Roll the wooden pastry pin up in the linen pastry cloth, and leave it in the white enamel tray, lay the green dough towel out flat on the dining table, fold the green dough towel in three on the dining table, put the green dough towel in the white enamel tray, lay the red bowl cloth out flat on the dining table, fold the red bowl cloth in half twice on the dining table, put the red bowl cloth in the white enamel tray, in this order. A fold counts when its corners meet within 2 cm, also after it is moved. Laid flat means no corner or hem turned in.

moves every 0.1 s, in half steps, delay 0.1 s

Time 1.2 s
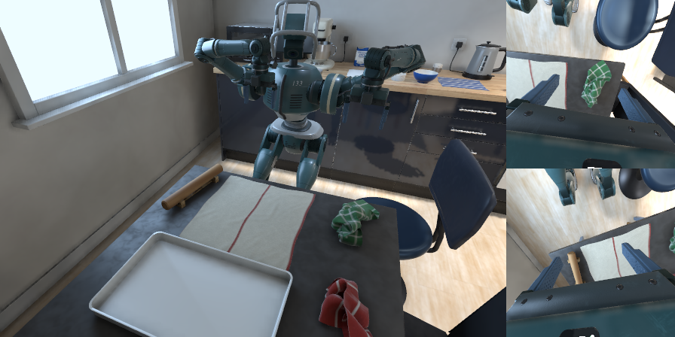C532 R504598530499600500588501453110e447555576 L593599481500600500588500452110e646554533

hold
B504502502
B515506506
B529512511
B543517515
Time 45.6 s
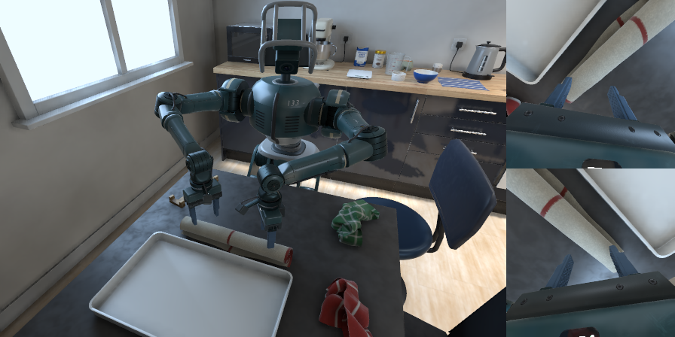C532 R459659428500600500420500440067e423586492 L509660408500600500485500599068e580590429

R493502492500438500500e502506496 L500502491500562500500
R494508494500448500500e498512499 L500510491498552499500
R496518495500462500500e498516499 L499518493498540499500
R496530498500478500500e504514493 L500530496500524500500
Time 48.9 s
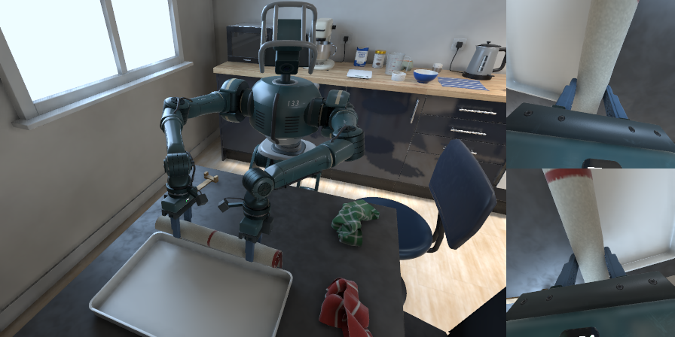C532 R445651404495599487463486408046e432589484 L497652383495599487537514592047e563591431

R473532452 L475532453490498502500
R488546480496498503500 L491546479
R500554500 L500554500497500501500
R504552514 L507550513
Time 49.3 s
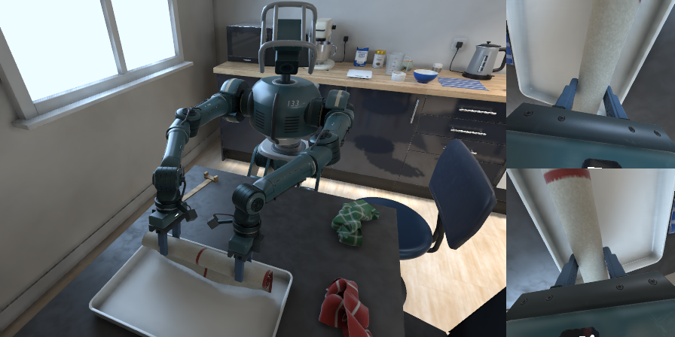C532 R440657393493598481464480409046e441596478 L491658373493598481536520591047e550598435

R508544520 L508542518
R508536523500500500500 L508536520
R507532522 L508532518
R506522514 L507520513
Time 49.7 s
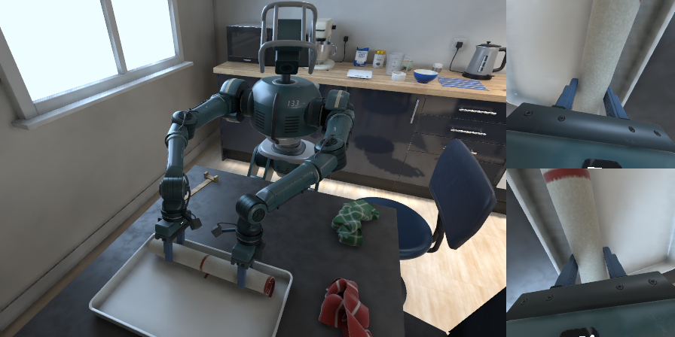C532 R441667397493598481464479409046e437599481 L493668376492598481536521591047e555601433

R502512508 L504512509
R500504504
hold
hold
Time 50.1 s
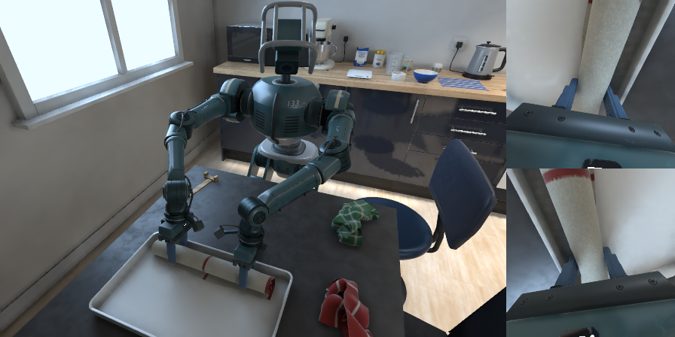C532 R442670399493598481464479409046e435600482 L493671378492598481536521591047e558602432

hold
R499502502 L500504500
R500504500 L500506500
R500504500
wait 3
R499506502500498500513 L500506500500500500513
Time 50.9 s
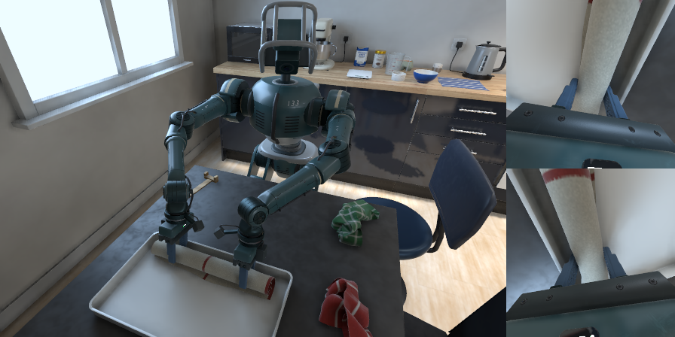C532 R442671399493598481464479409046e435600482 L493672378492598481536521591047e557602432

hold
R500502500
hold
R502494501 L502494501
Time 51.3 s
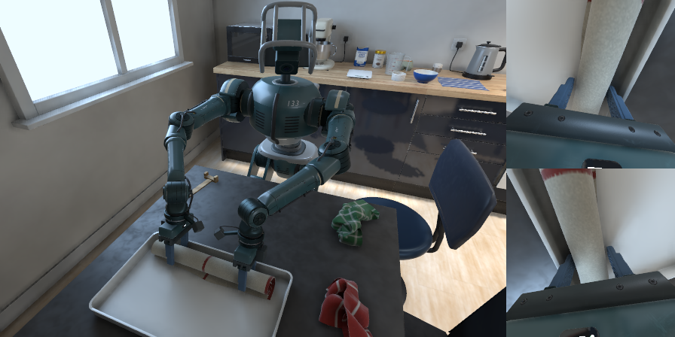C532 R441671399493598481465479409058e434601482 L494672378492598481536521591060e558603432

R504488502 L501488503
R503474506 L502474505
R502456508 L502458508
R502446510 L504444509
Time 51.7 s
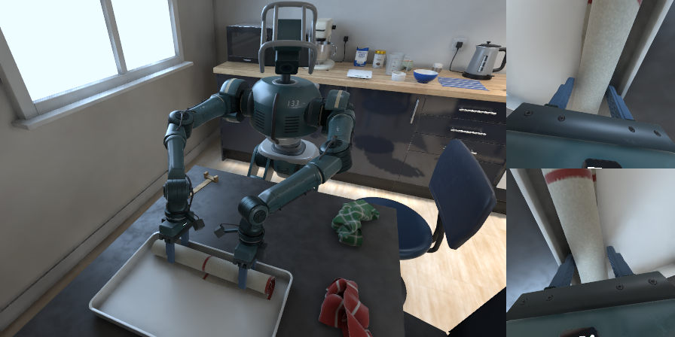C532 R442669399493598481465479409059e434599482 L494670379492598481536521591060e559601431

R505444512500502500500e489460508 L505442512
R506452510 L503452511
R503464506 L502466508
R501482503 L503482504
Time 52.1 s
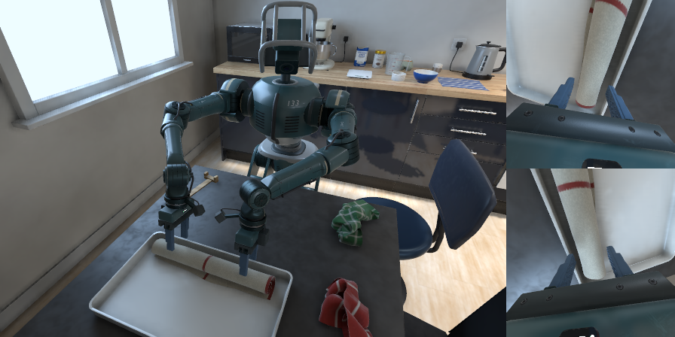C532 R443658402492598480464479409059e431591485 L495659381492598480536521591060e562594431

L500492500
hold
hold
hold
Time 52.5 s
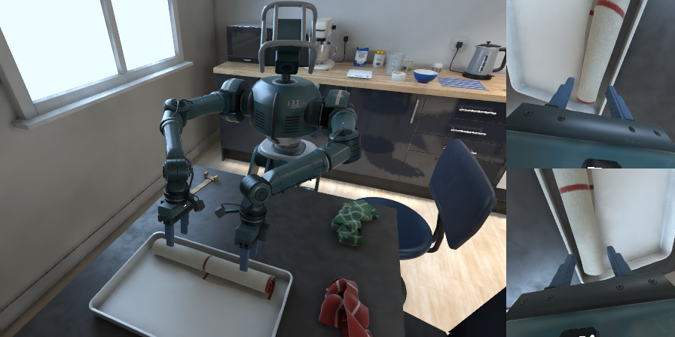C532 R443655402493598480464479409059e431590485 L495656381492598481536521591060e563593431

R508500502500502500472 L511496506500498500471
R520500506501504498500 L523486512501498503500
R540498510502508496500 L543472521502496505500e567472493
R558498515502512496500 L562462528502494508500e589462495
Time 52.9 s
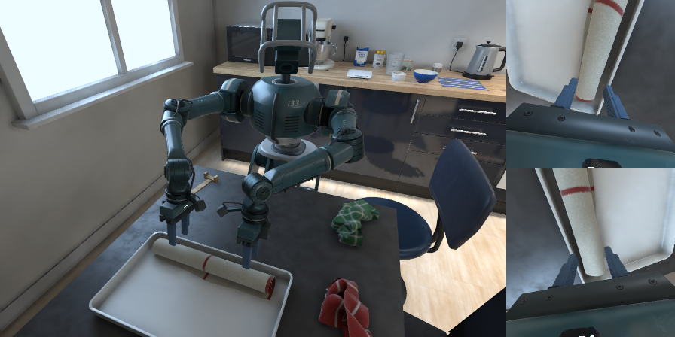C532 R445655403493598481463479409045e431590485 L497655383492598481535521591045e566592430

R569498519501514494500 L576454536502494508500
R573500521501516494500 L580450540502494510500
R576498520503518495500 L582448541503492511500
R577498521503518495500 L586448543504492509500
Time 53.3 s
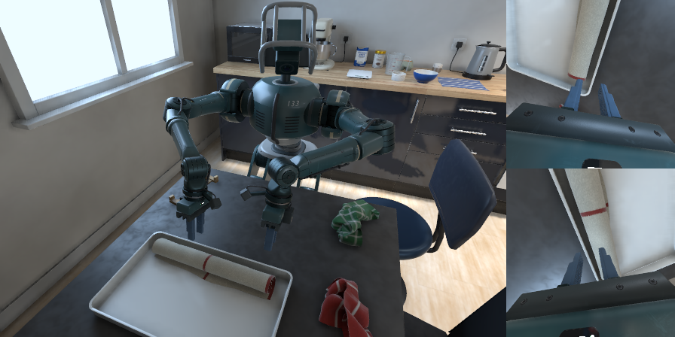C532 R456655406494598482455482413031e433588484 L509648388487597481531522593031e587585430

R576498520503516495500 L584448542504494509500
R577500521504516493500 L582448541504494509500
R577500521504516493500 L587448542504492509500
R577498521503516495500 L587448542504492509500
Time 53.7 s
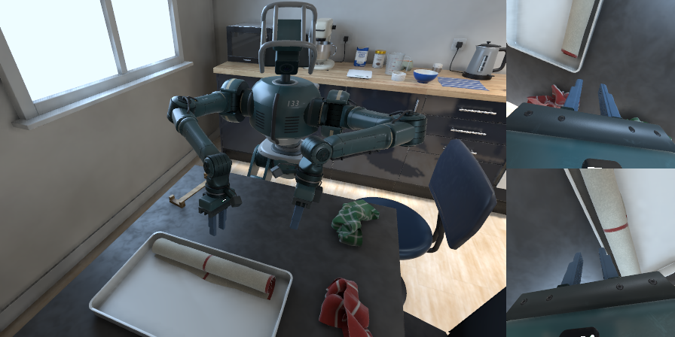C532 R474655411496599485442486420031e438586481 L529635398480596482523522595031e609582436

R576498520503518495500e534486487 L584446542504492509500
R577498521503518495500 L585448541504494509500
R576498520503516495500 L585448541504494509500
R575500522503516495500 L585448541505494507500
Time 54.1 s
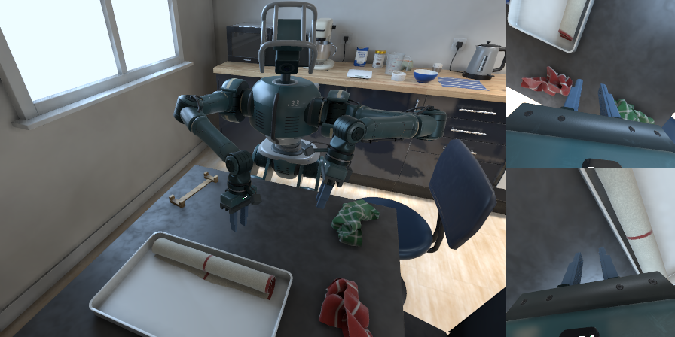C532 R490654415498599488432490427031e445584478 L546624407474595483516522596031e628583447

R577500521503518495500 L585446541504492509500
R577498521503518495500 L585446541506492510500
R577498521503516495500 L587448542506494510500
R576498520503516495500 L584448542505494507500
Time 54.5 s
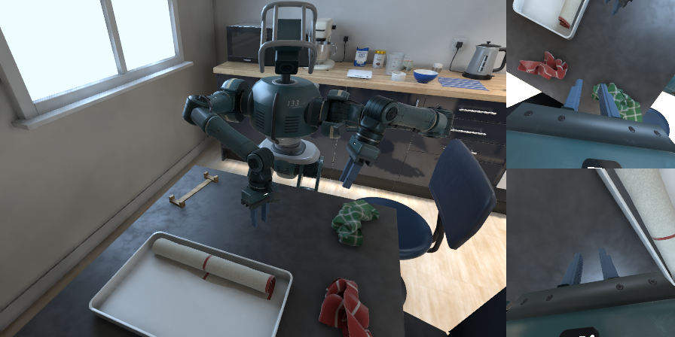C532 R506654419500600490423494436031e453584476 L564613416469594484510520598031e642588460

R577498521503518495500 L586446543505494507500
R576498520503518495500 L585448541504494509500
R569498519504516497500 L580452538504494509500
R563500518504514497500 L571456533505494507500
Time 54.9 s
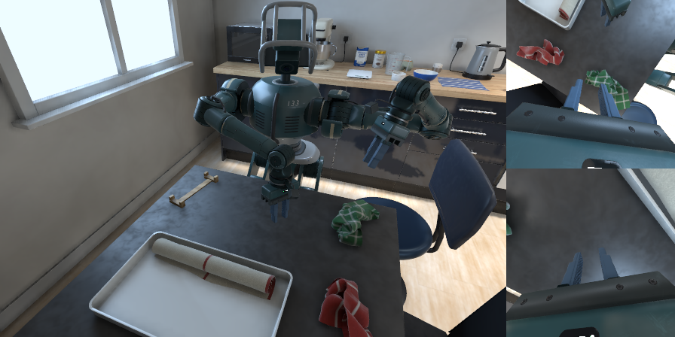C532 R522654424502600492416498446031e463584473 L581603424463592486504517598031e650595471

R545500513502510496500 L553466524504496505500
R529500509 L534478516503498504500
R512500502501502498500 L516490508
hold
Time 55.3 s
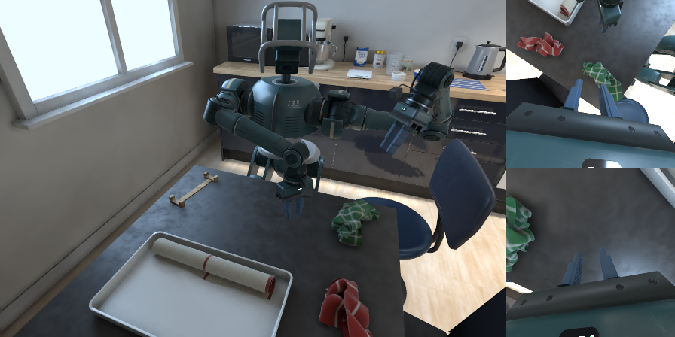C532 R531654426503600494412500453031e470584473 L592596430460591486500515599031e652598476

R500500500
hold
hold
B498500507
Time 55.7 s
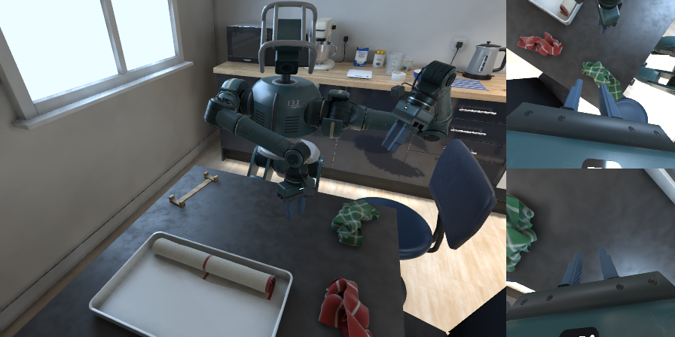C532 R532654427504600494412500453031e470585472 L594595430460590487500515599031e652598477

B495500519
B491499533
B488499546
B484498557
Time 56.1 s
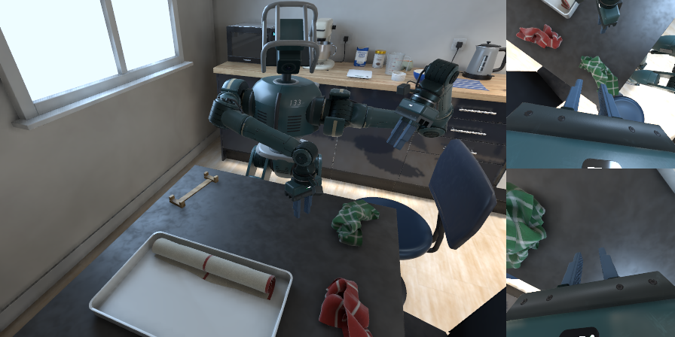C532 R540654429504600494415500447031e474585471 L601595437461591484494515599031e656598484

B482498566
B480497573
B479497577
B478497578
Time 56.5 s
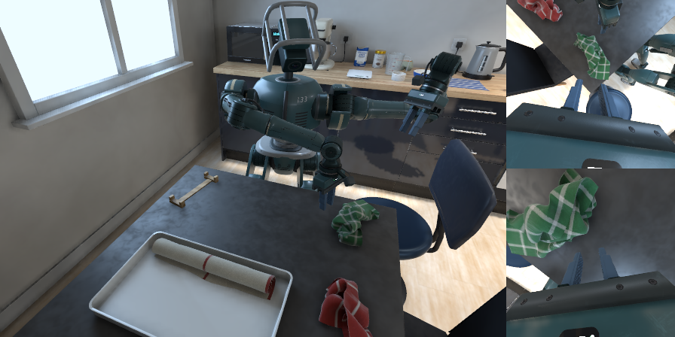C532 R563654441505600495427500432031e489585469 L622595460464590477474515596031e665598515

B479498577
B480498574
B482498568
B484498558
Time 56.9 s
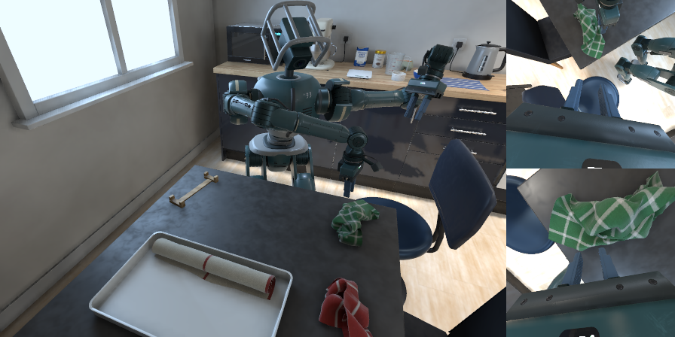C532 R586654459506600496444500417031e508585470 L639595490470590469454515588031e669598554

B487498548
B490499536
B494499522
hold
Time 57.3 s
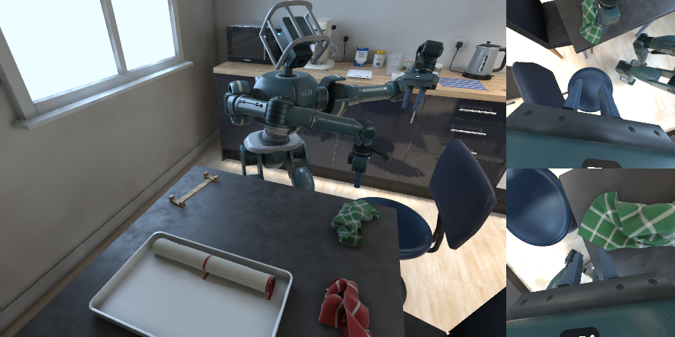C532 R597654471506600497455500411031e520585473 L645595510475590466443515581031e667598580

hold
hold
hold
hold
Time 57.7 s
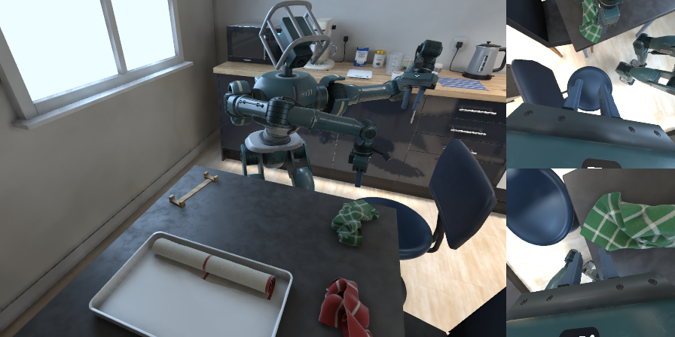C532 R597654472506600497456500410031e520585473 L645595510475590466443515581031e666598582

hold
R504510500499500497500
R509520500497500496500
R519540499495500493500
R526556498493502487500
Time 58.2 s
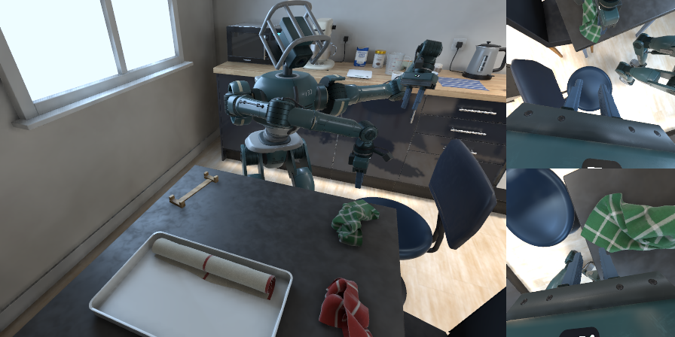C532 R598656472508600497456500410031e521586473 L645595510475591466443515581031e666598582

R528564499492502485500
R525564500493502487500
R518552500496500491500
R510540498
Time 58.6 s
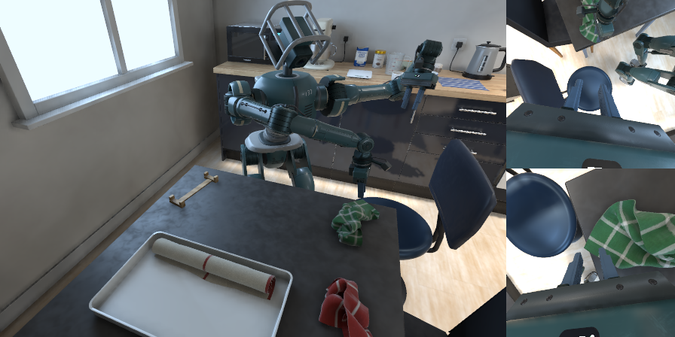C532 R604668472517598492454500411031e523592473 L645595510475591466443515581031e666598582

R504526497
R502514501
R500504500
hold
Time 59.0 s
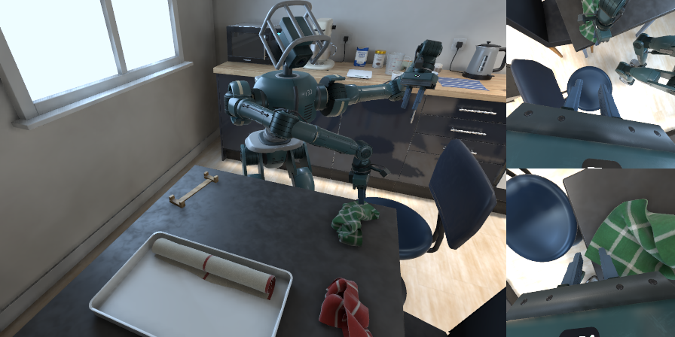C532 R605674471518598491454500411031e524596474 L645595510475591466443515581031e666598582

R499504502500500500500
hold
hold
R497504496500500500490
R496504491500500500480
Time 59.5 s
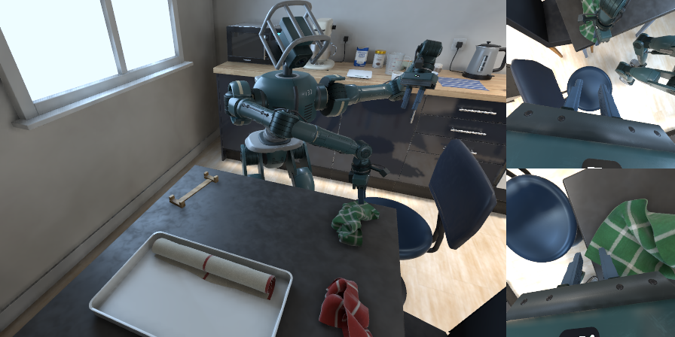C532 R605674471519598490454500411031e524595474 L645595510475591466443515581031e666598582

R492506489
R492506489502500501491
R492506489502500501495
R492504489
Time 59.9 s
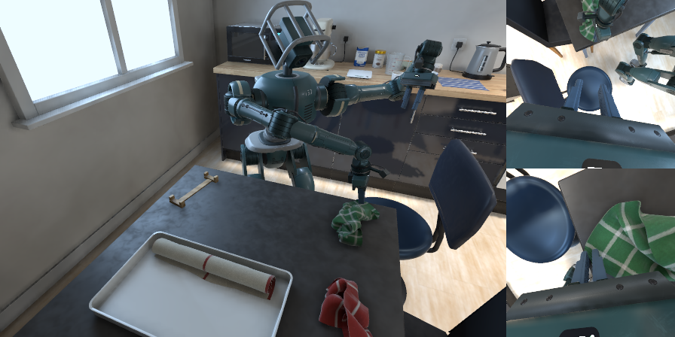C532 R604674469519598490454500411007e523596473 L645595510475590466443515581031e666598582

R495502493
R497500496
R498496499500500500495
R498494499
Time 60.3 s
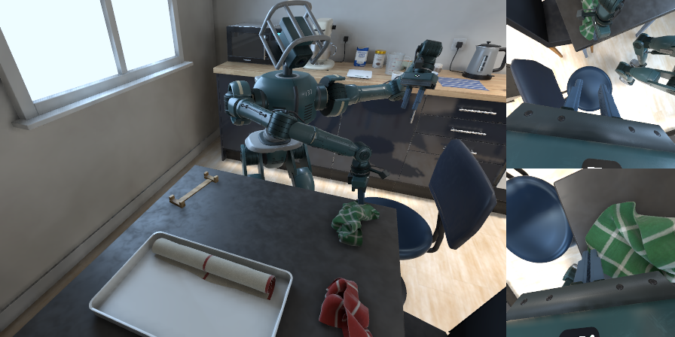C532 R603674468519598491454500411002e522596473 L645595510475590466443515581031e666598582

hold
hold
R500498500
hold
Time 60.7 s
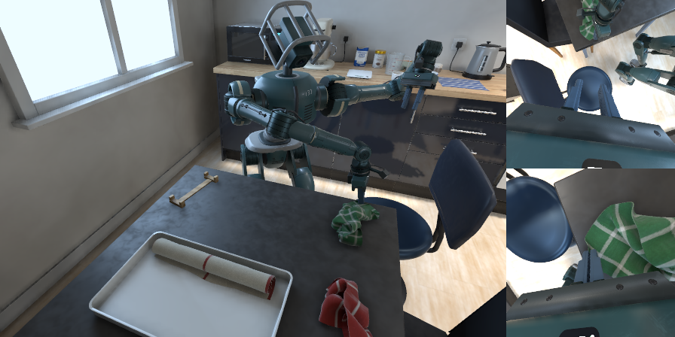C532 R603673468519598491454500411002e522595472 L645595510475591466443515581031e666598582

hold
hold
R500496500
R500490500
R500478500
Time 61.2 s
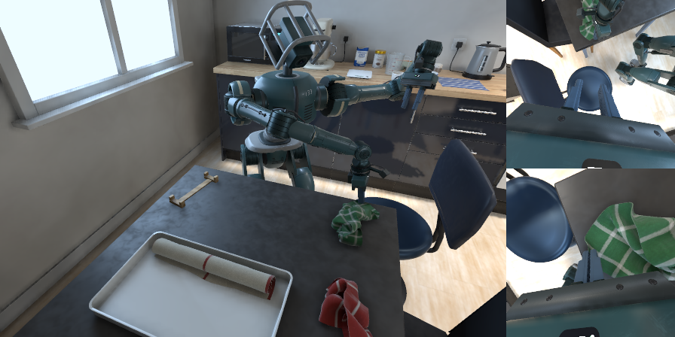C532 R603672468519598490454500411002e522595472 L645595510475591466443515581031e666598582

R500468500
R500456500
R500446500
R498432499
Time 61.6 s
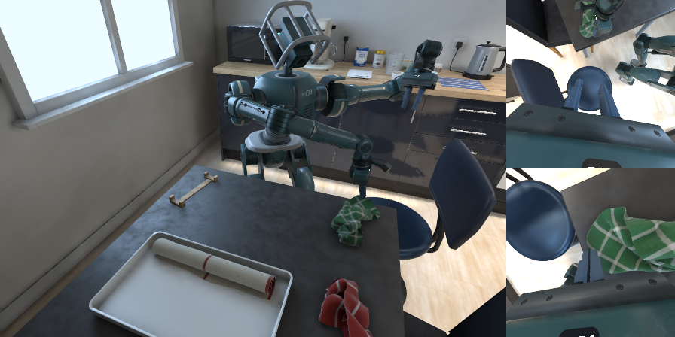C532 R603665468519598490454500411002e521591472 L645595510475591466443515581031e666598582

R497420496500498500500
R494410494498494499500
R490406493496490498500
R487402486493488496500
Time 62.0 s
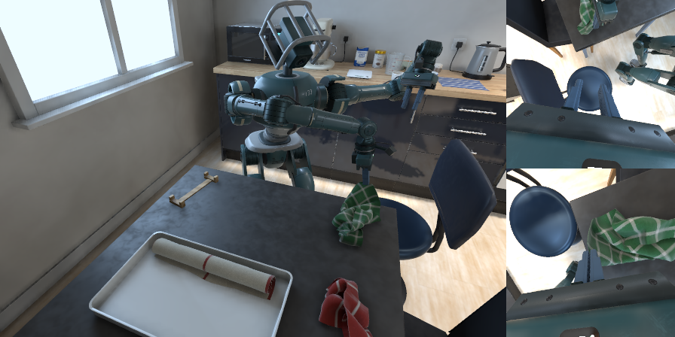C532 R602648467520598490457499410002e518583472 L645595510475590466443515581031e666598582

R483400484493484496500
R481398481490480497500
R477396479488478496500
R475396475487476495500
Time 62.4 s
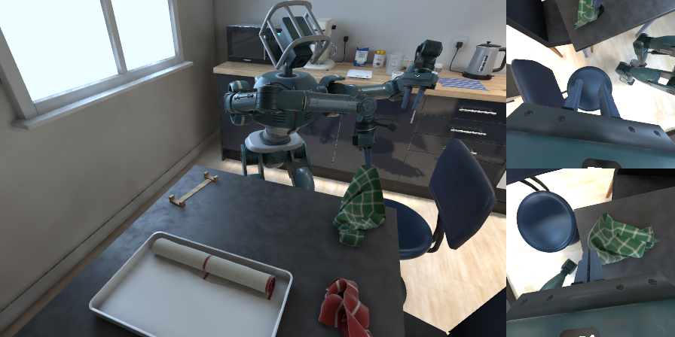C532 R599626464524596486468494405002e512573472 L645595510475590466443515581031e666598582

R471396473485474494500
R470396471485474494500
R468396471482474495500
R467398469482472495500
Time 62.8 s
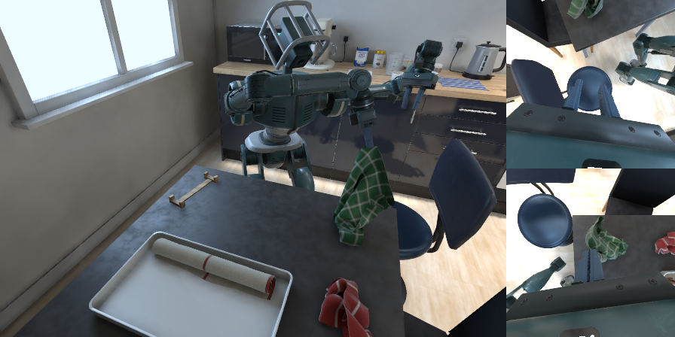C532 R592604458531593481486485402002e502564472 L645595510475590466443515581031e666598582

R463400467481472497500e459466510
R461402463480472496500
R459402462477470497500
R458404460477470497500
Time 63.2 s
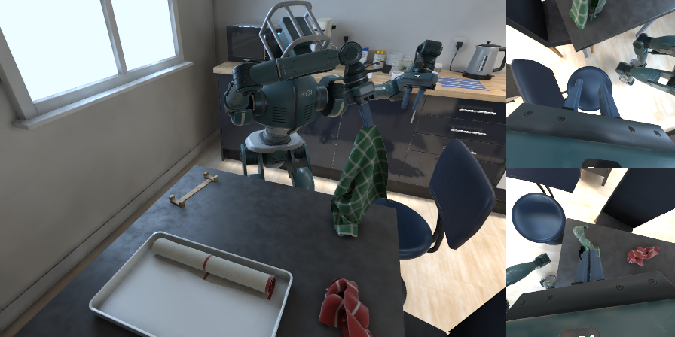C532 R585583451539589475505471404002e494557474 L645595510475590466443515581031e666598582

R456404459476470499500
R456404459474470498500
R456406459474470498500
R457412461476472499500
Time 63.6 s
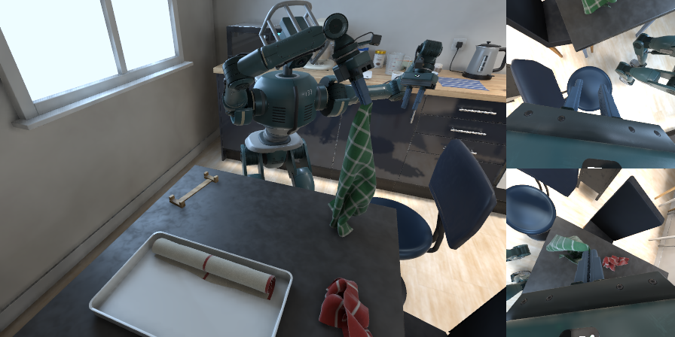C532 R576563443546583469525454414002e487554475 L645595510475590466443515581031e666598582

R459418462475476500500
R465426468477480501500
R471436473479482500500
R479450480485486499500
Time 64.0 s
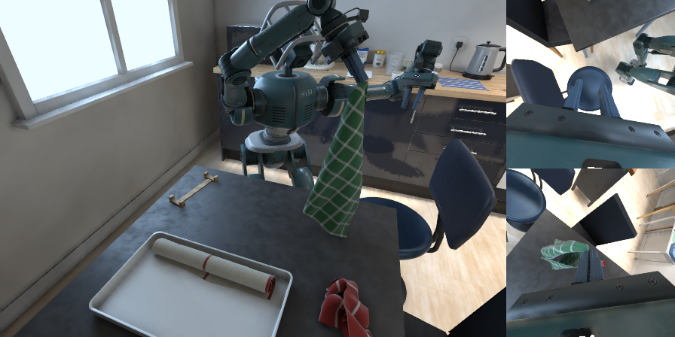C532 R568548436552578465537443427002e484550477 L645595510475590466443515581031e666598582

R482462483487488500500
R488476489
R493484492496496500500
R497492496497498501500
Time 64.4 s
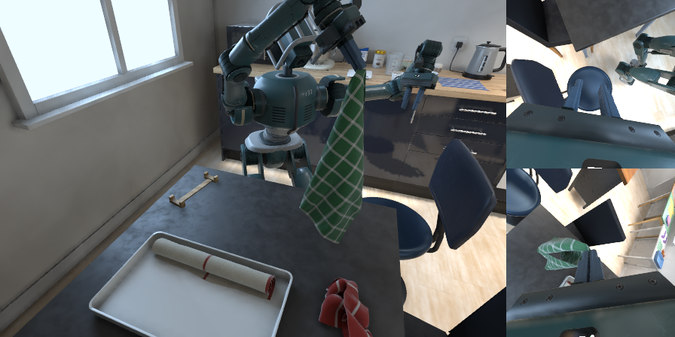C532 R564540432555575463543436436002e484548479 L645595510475591466443515581031e666598582

hold
hold
hold
hold
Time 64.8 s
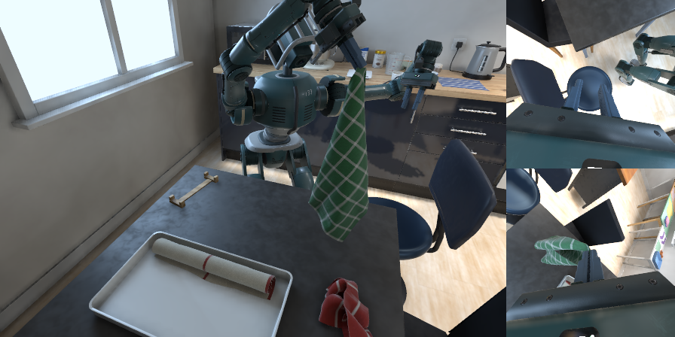C532 R564539432555574462543436437002e485548479 L645595510475591466443515581031e666598582

B501501494
B502504479
B504507461
B505509448
